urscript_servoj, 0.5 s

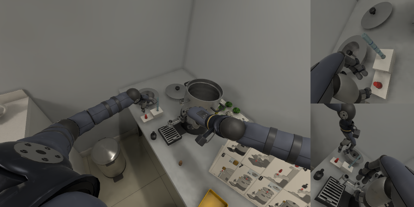R joints 81 22 -105 98 -143 24 -130, 521 106 248, 17 28 -94, 46 83 33, 20, tips 15 29 124, 24 64 125, 6 65 126, -10 40 66, -22 39 60. L joints 27 45 -33 82 30 -56 37, 598 389 116, -1 0 -100, -97 -24 1, 24, tips 15 -27 125, 24 -66 126, 7 -66 125, -10 -40 66, -22 -39 60. Torso joints 799. Base. Camera 121 41 762, 61 35 -71, 50 -87 0
servoj([1.4125, 0.3795, -1.8403, 1.7130, -2.5024, 0.4156, -2.2755]) # right
rq_move(202) # right
set_thumb([0.015, 0.029, 0.124]) # right
set_index([0.024, 0.064, 0.125]) # right
set_middle([0.006, 0.065, 0.126]) # right
set_ring([-0.010, 0.040, 0.066]) # right
set_little([-0.022, 0.039, 0.060]) # right
servoj([0.4714, 0.7891, -0.5813, 1.4279, 0.5263, -0.9798, 0.6498]) # left
rq_move(191) # left
set_thumb([0.015, -0.027, 0.125]) # left
set_index([0.024, -0.066, 0.126]) # left
set_middle([0.007, -0.066, 0.125]) # left
set_ring([-0.010, -0.040, 0.066]) # left
set_little([-0.022, -0.039, 0.060]) # left
set_torso([0.799])
set_base([0.000, 0.000, 0.0000])

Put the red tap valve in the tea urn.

servoj([1.4129, 0.3796, -1.8411, 1.7120, -2.5010, 0.4134, -2.2761]) # right
set_little([-0.021, 0.039, 0.060]) # right
servoj([0.4708, 0.7251, -0.5945, 1.3019, 0.4751, -0.8850, 0.6419]) # left
set_thumb([0.015, -0.028, 0.125]) # left
set_index([0.023, -0.067, 0.125]) # left
set_little([-0.021, -0.039, 0.060]) # left
set_base([0.000, 0.000, -0.0001])
